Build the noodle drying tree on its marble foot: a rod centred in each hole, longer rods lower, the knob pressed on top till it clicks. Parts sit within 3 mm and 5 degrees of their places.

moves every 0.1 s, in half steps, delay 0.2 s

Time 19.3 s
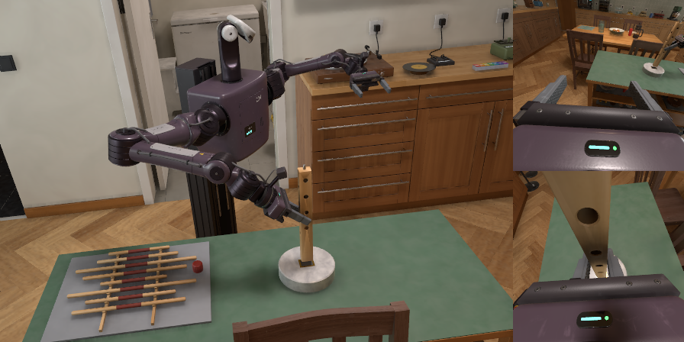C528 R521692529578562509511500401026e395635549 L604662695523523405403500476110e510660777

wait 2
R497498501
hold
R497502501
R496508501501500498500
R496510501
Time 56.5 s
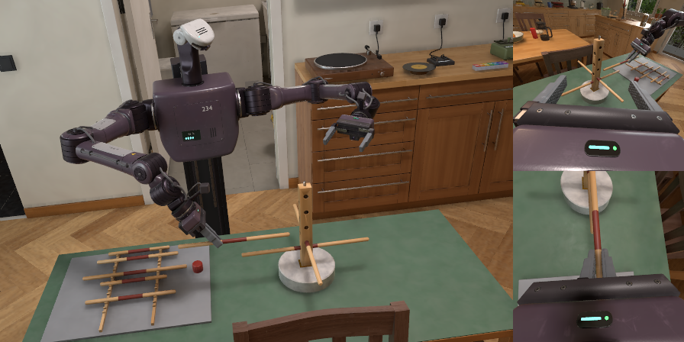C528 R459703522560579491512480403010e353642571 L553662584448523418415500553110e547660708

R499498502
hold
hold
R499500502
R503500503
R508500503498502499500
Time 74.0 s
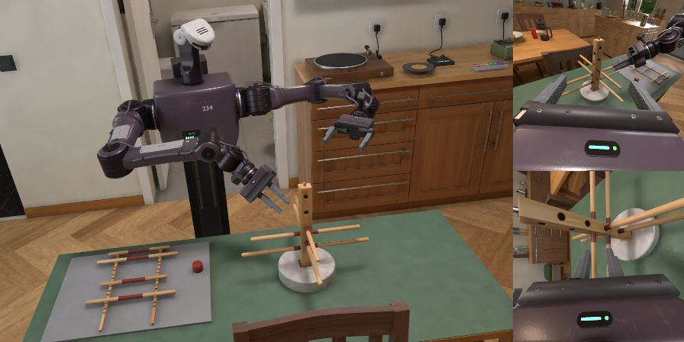C528 R503690543571558460432572483026e380653566 L553662584448523418415500553110e547660708

R381520466481462513500
R381520464479462512500
R381520464479462512500
R381522466479460512500
R381524466478460514500e438488534
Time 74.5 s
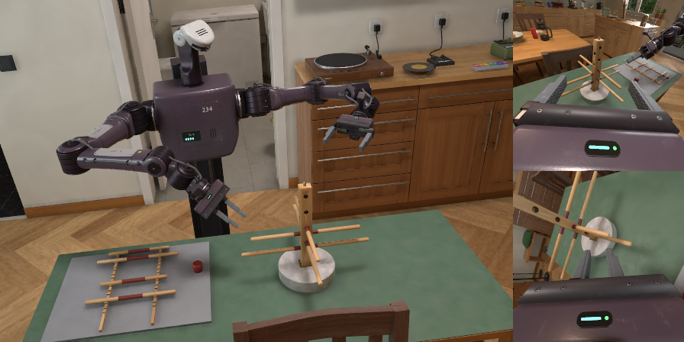C528 R470695533575560474436557448026e348651572 L553662584448523418415500553110e547661708

R381524466478462514500e451484534
R381524466479462512500e459480528
R381526464479460512500
R379524464477460513500
R379526466478462514500
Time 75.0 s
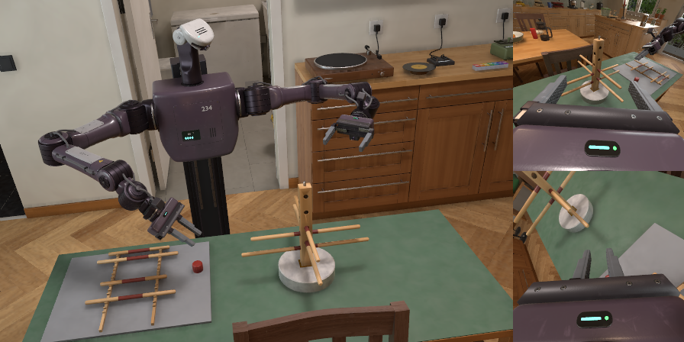C528 R437702524574566489456537418026e330648582 L553662584448523418415500553110e547660708

R379526466478462514500
R381524464478460514500
R381526464478462514500
R383528465479464512500
R393534468482468511500
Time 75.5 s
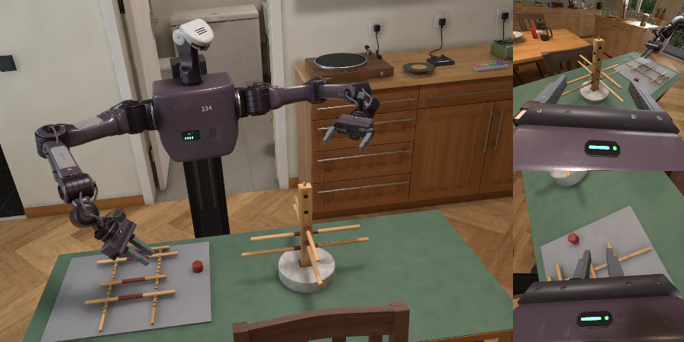C528 R404709514568574502487514402026e328643585 L553662584448523418415500553110e547660708

R406540471484474509500
R425544477489482509500
R450540485
R471530492499496502500
R486516497499498502500
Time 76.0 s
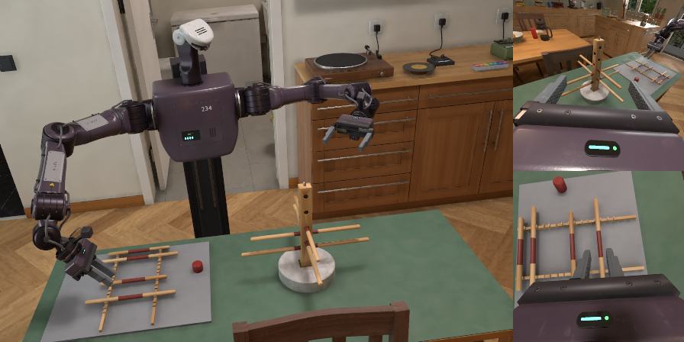C528 R379719506560579506510500400026e336640579 L553662584448523418415500553110e547660708

hold
hold
hold
hold
hold
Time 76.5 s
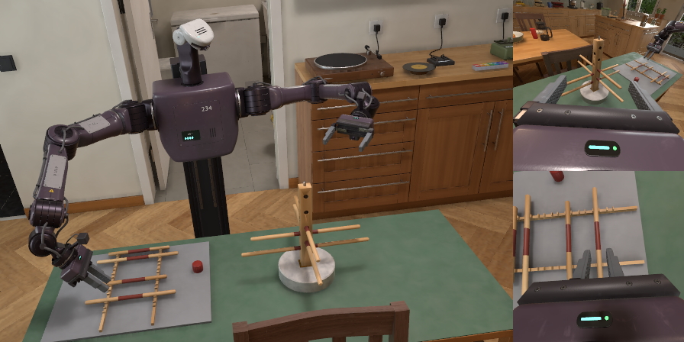C528 R377722505560580507511500401026e338641578 L553662584448523418415500553110e547660708

R501500503
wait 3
R503516503
R509534505
R511550506501500498500
R509554503
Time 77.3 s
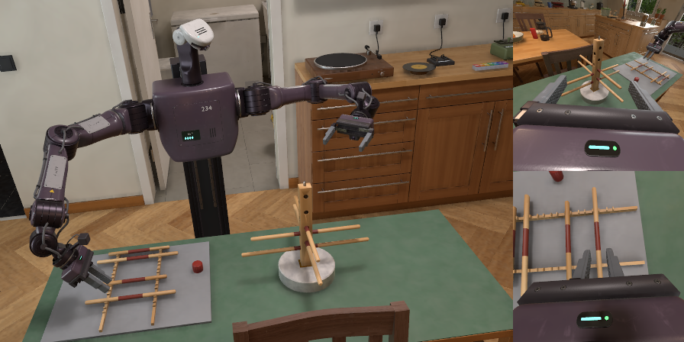C528 R377724505560580507511500401026e338642578 L553662584448523418415500553110e547660708

R505548504
R501534503
R499518502
hold
hold
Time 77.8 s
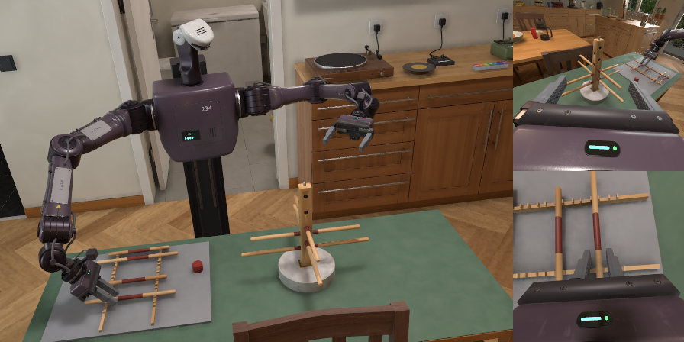C528 R379736506560579507511500401026e340649576 L553662584448523418415500553110e547660708

hold
R497498501500500500474
hold
hold
hold
hold
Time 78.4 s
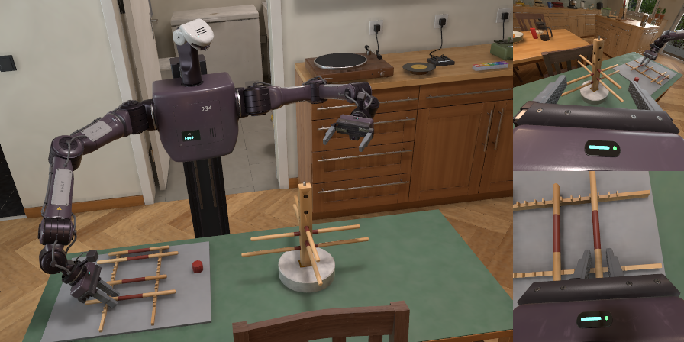C528 R379737506560580507511500401026e340650576 L553662584448523418415500553110e547660708

hold
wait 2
R499488502
R499466502
R513444506498500499500
R534428511496500499500
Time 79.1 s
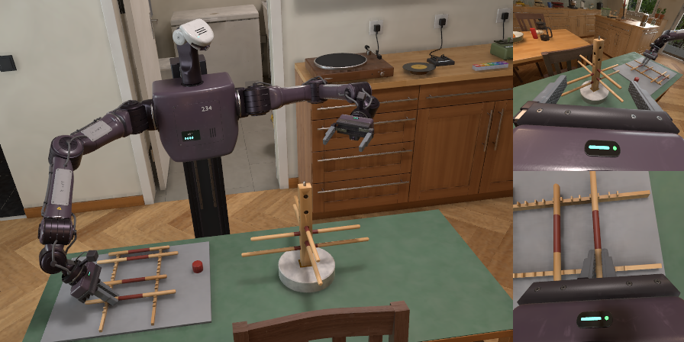C528 R379736506560580507511500401010e340649576 L553662584448523418415500553110e547660708

R560422516496500501500
R582424521494500500500
R594428523492500499500
R595428524492500499500
R595430524492498497500
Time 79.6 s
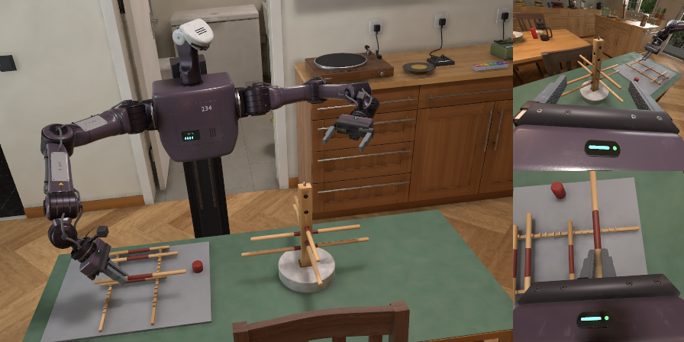C528 R392718508560580504511496401010e334640580 L553662584448523418415500553110e547660708

R595430524492498497500
R599434525492500499500
R601440525492500499500
R606450525492500497500e538480481
R610458524492500497500
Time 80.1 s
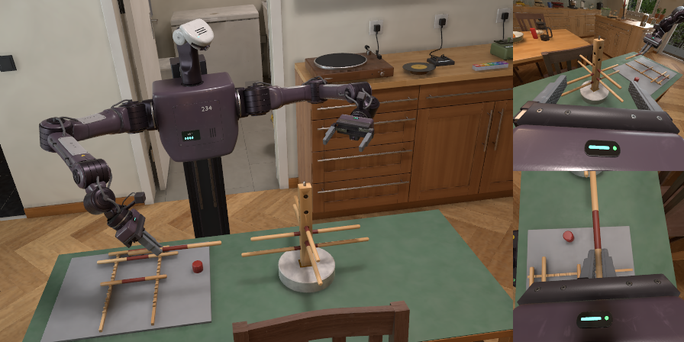C528 R419699514560580498511489401010e335635581 L553662584448523418415500553110e547660708

R613472523492500499500
R615486522492500499500
R609494520494500498500
R595498517496500499500
R575500515496500499500
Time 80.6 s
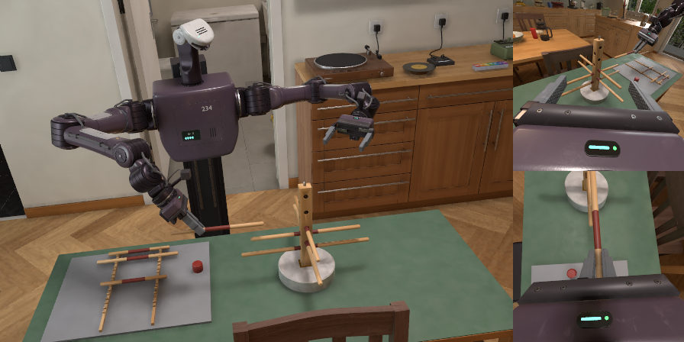C528 R450690520560579492511482402010e349631574 L553662584448523418415500553110e547660708

R556498510
R532498506
R511498504
hold
R496498501
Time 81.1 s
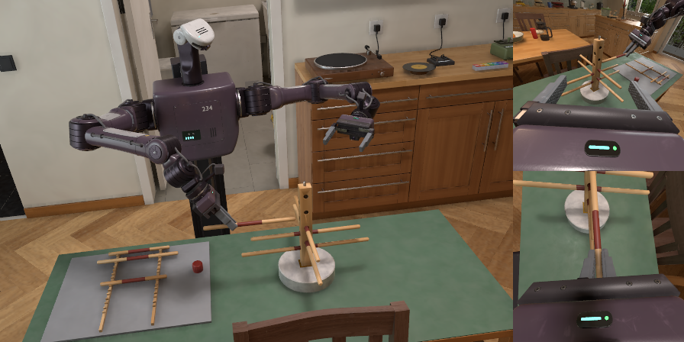C528 R470690523561579490511479403010e362631570 L553662584448523418415500553110e547660708

hold
hold
hold
R496498501
hold
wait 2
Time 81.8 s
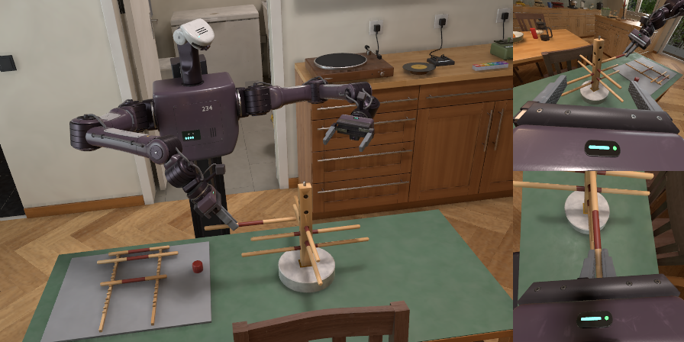C528 R470691523561579490511479403010e362631570 L553662584448523418415500553110e547660708

R501498503
R505498504
R508500503
R509500503
R509498503
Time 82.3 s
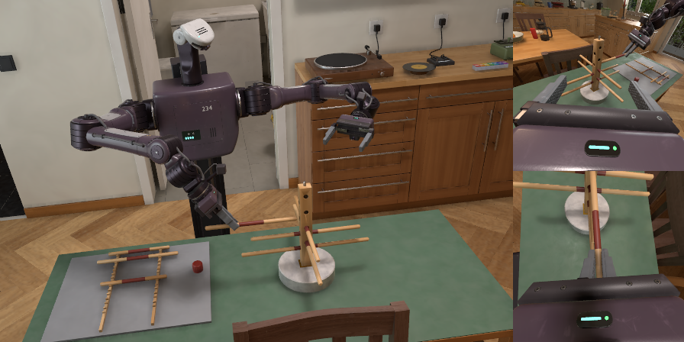C528 R471690523561579490511479403010e363631570 L553662584448523418415500553110e547660708

R509498505
R507498504
R506498502
hold
hold
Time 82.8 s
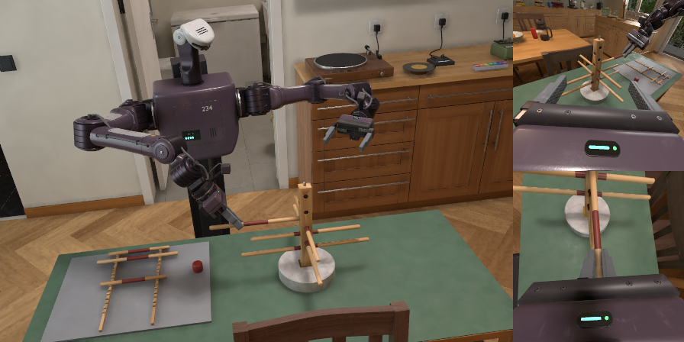C528 R474691523561579490511479403010e365631569 L553662584448523418415500553110e547660708

R499498502
R509498503
R523498506
R535500508
R546500509
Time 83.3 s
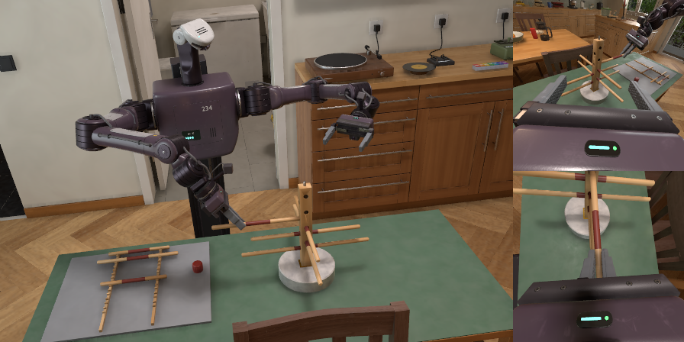C528 R476691523561579490511479403010e367631569 L553662584448523418415500553110e547660708

R548498508
R550498508
R550498508
R550498508
R550498508
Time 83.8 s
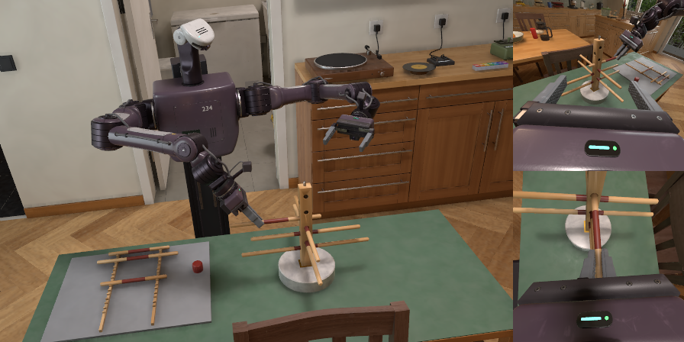C528 R489691525561579490511480403010e378632568 L553662584448523418415500553110e547660708

R550498508
R548498508
R546498509
R535498508
R526498504
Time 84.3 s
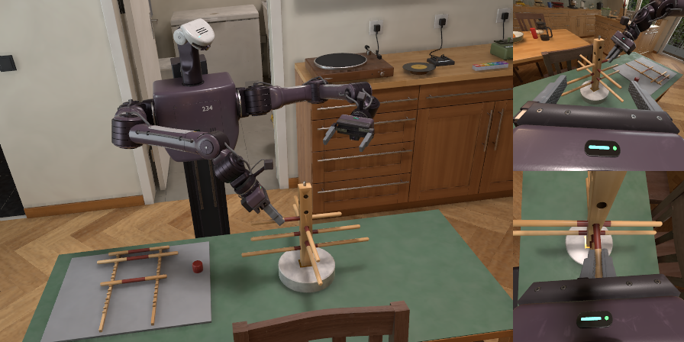C528 R503691527561579490511480403010e393632570 L553662584448523418415500553110e547660709

R512498502
hold
hold
hold
hold
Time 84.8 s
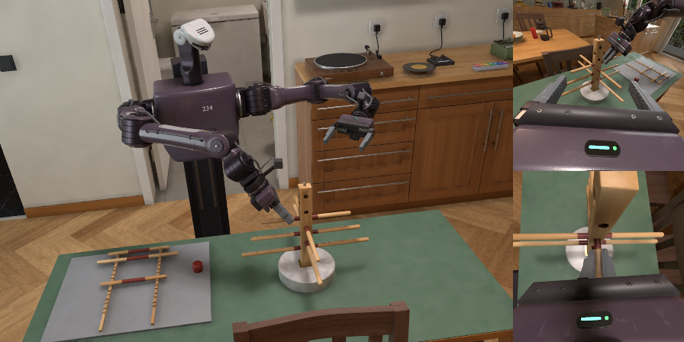C528 R509691527561579490511479403010e400632572 L553662584448523418415500553110e547660709

R497498503501500498516
hold
hold
hold
hold
hold
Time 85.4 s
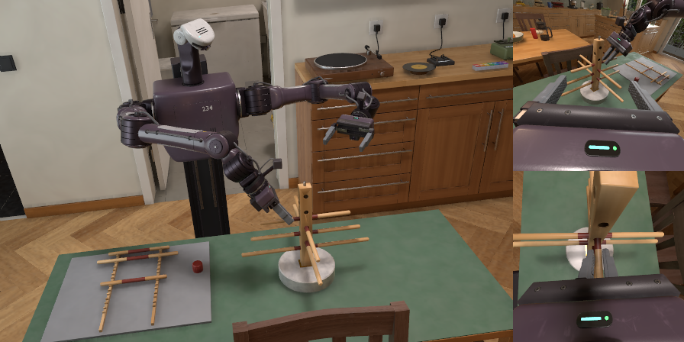C528 R509691527561578490511480403021e399633572 L553662584448523418415500553110e547660709

R491488503
R480470504
R460456508
R435450512
R411462514501500503500
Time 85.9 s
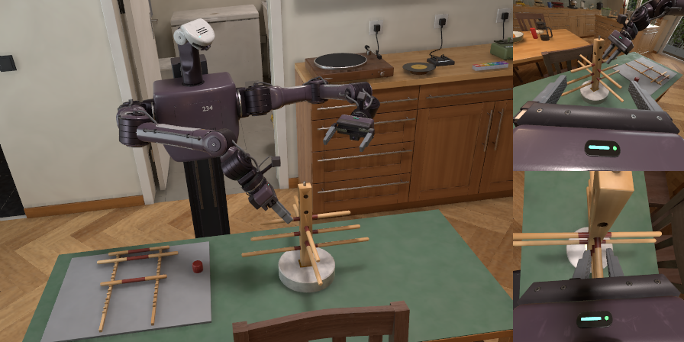C528 R507688527561578490511479403026e397631571 L553662584448523418415500553110e547660709

R391488518505500504500
R381508521507500504500
R377518522507500504500
R377520520506500502500e396508514
R377526522505500504500
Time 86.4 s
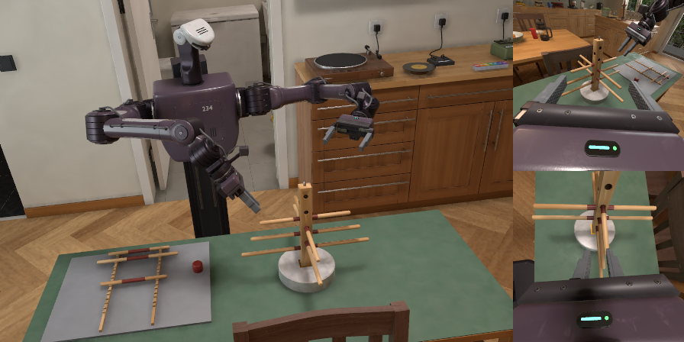C528 R482682531560580492511482402026e372627570 L553662584448523418415500553110e547660708

R379530523507498504500
R379532521507498504500
R380536519507500504500
R381538521507500504500
R381540521507500504500
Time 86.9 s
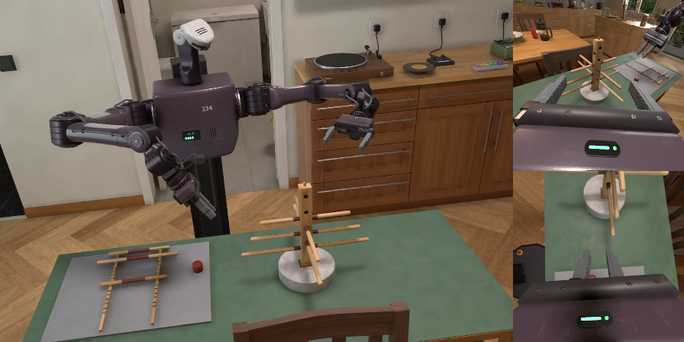C528 R450689537558582496511487402026e343631577 L553662584448523418415500553110e547660708

R384540520505500504500
R384540520507500504500
R384540520508500503500e442516559
R384540520505500504500
R384538520505500504500
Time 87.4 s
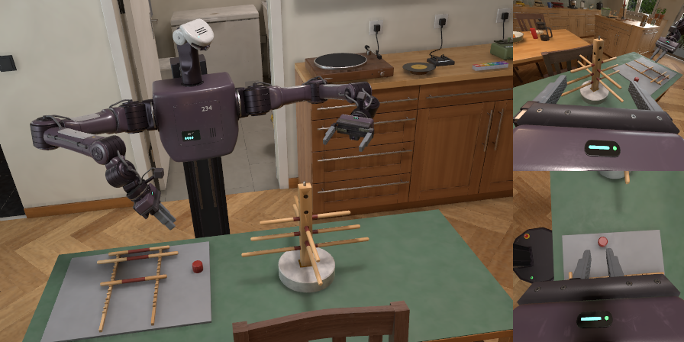C528 R418700542555584500511493401026e322638591 L553662584448523418415500553110e547660708

R386540519507500504500
R391544518
R399546517505500504500
R415548514
R437548511
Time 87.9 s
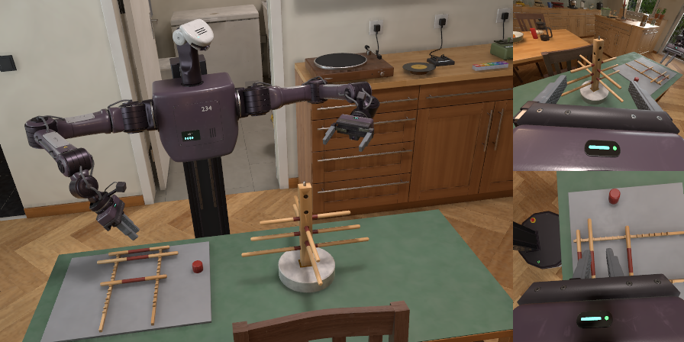C528 R387711547553585504511498401026e310644608 L553662584448523418415500553110e547660708

R457540509
R475526504
R489510503
hold
hold
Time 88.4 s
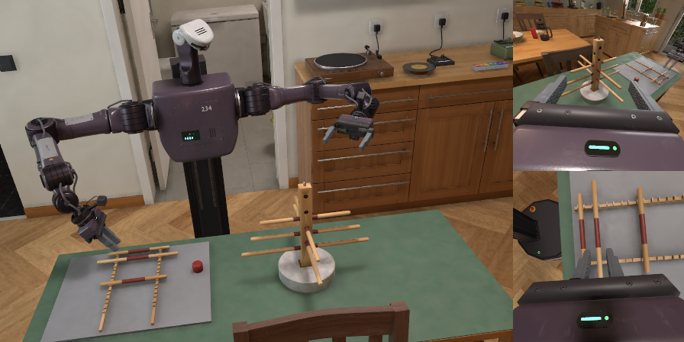C528 R371722550552585505511500401026e307648614 L553662584448523418415500553110e547660708

hold
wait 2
R502500501
hold
hold
R499498502
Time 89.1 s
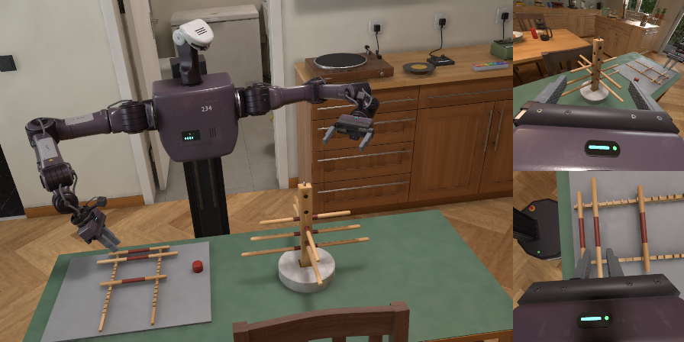C528 R371723550552586505511500401026e307648614 L553662584448523418415500553110e547660708

hold
R499502502
R503516503
R509532505502500501500
R511548504
R509556503
R503550503
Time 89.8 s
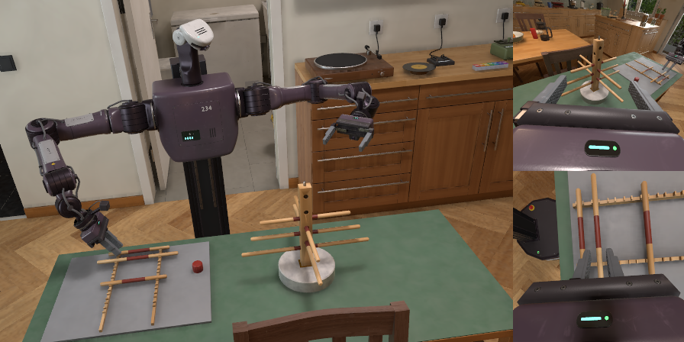C528 R373728550551586506511501401026e307648613 L553662584448523418415500553110e547660708

R499534502
R500516500
hold
R499500502
hold
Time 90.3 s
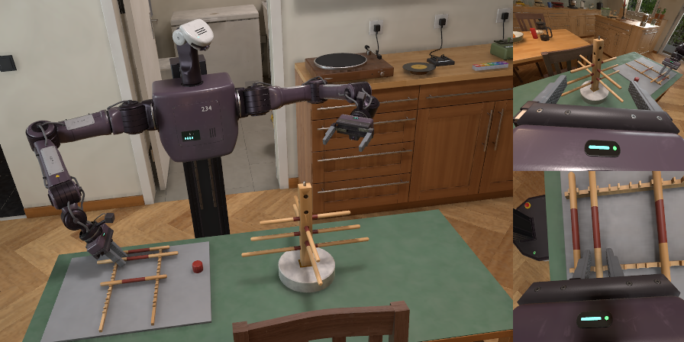C528 R374737550551586506511501401026e309649610 L553662584448523418415500553110e547660708

hold
hold
R499498502500500500474
hold
hold
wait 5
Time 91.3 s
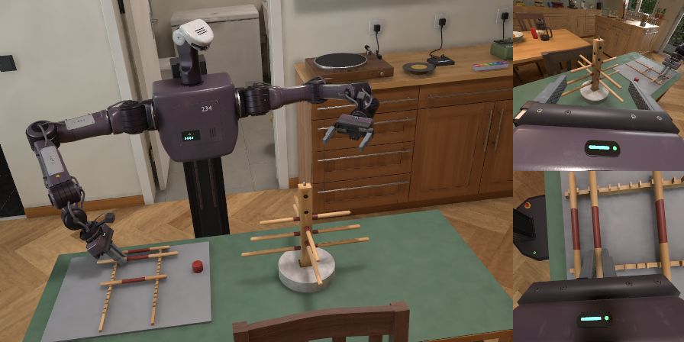C528 R374737550551586506511501401011e309650610 L553662584448523418415500553110e547660708

R499486502
R499466502
R511442499500502500500
R534422494503504499500e504482493
R558412490503504499500e510474478
R578412486503506497500
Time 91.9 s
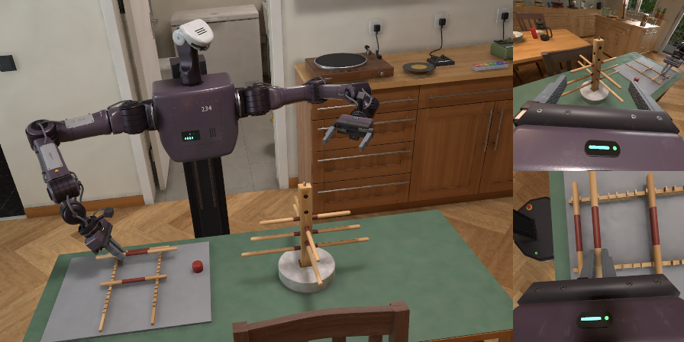C528 R375731550551586506510501401010e308649611 L553662584448523418415500553110e547660708

R589414486505508497500
R591414486505508497500
R593414487504508495500
R593414487504508495500
R597422493504512493500
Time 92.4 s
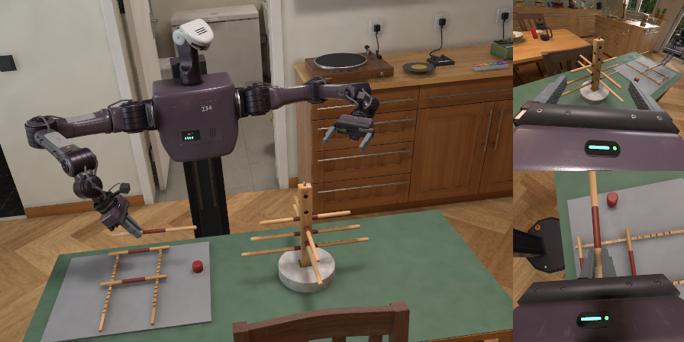C528 R396707546553585506504504400010e313642602 L553662584448523418415500553110e547660708

R604436503507518492500
R611456520511522491500e538482462
R615476534512526489500
R613494546513530487500
R611506554515532486500
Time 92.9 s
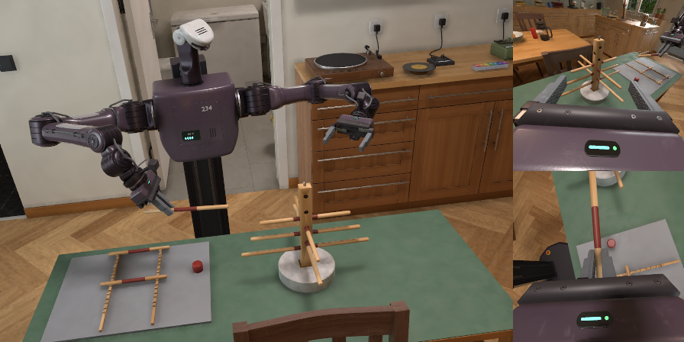C528 R424688546558581503490511401010e324635590 L553662584448523418415500553110e547660708

R609512560518536485500
R607512563518538483500e549512461
R606510563518540483500
R605506565521544482500
R603502564523546480500
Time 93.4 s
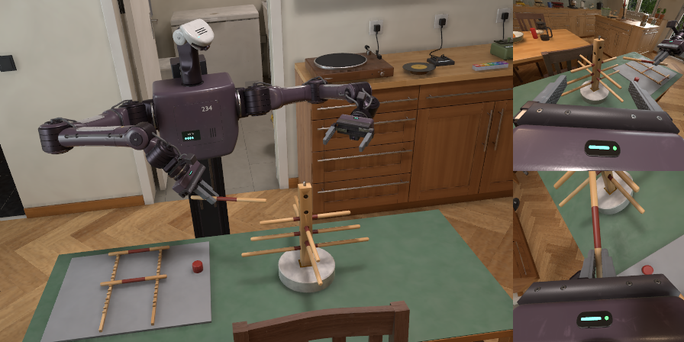C528 R456690560567574495463528412010e336637580 L553662584448523418415500553110e547660708

R598500560523548480500
R595494555523550480500e621500467
R592488548523550482500
R592484539523548482500
R594480534523548480500
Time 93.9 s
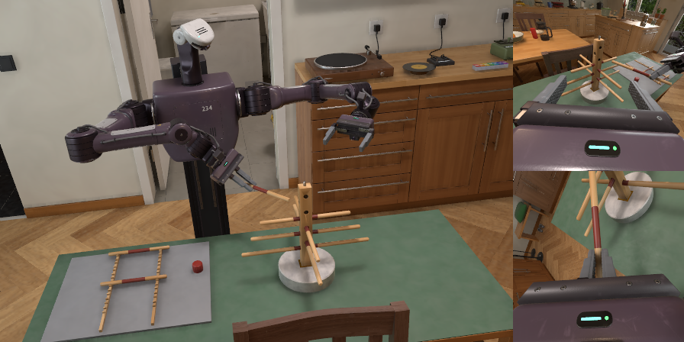C528 R484690576574564479437553443010e362640568 L553662584448523418415500553110e547660708

R592478522523548482500
R584476507520542484500
R563482489515532488500
R532490473507516492500
R510494472501506496500
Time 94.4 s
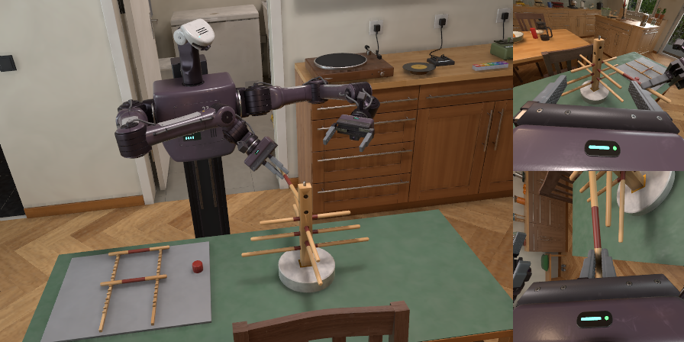C528 R511685583570559460432572486010e398639570 L554662584448523418415500553110e547660708

R497496482
R497498497500500500500
hold
hold
hold
